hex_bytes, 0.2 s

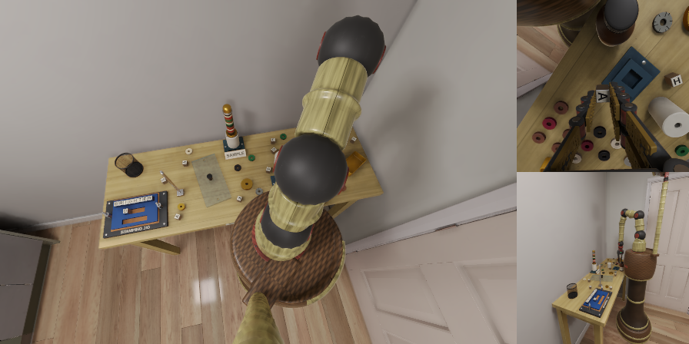R 181 951 411, 0 100 0, -78 0 62, 21. Camera 1068, 0 90 43, 100 0 0

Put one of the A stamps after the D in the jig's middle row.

8F7A0F7687FE7FE856E5B
